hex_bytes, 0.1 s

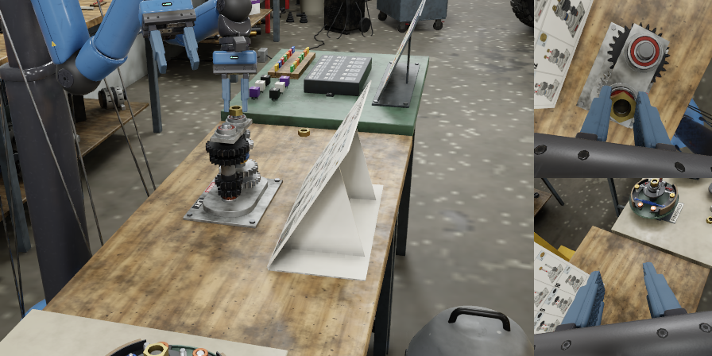R -165 333 1203, 25 68 -69, -94 0 -33, 48. L -80 511 1466, -1 94 -34, -100 0 2, 29. Base. Camera 734, -1 43 91, 100 2 0

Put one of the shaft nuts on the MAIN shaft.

8008008008008008007E4800800800800800800FFB800800800
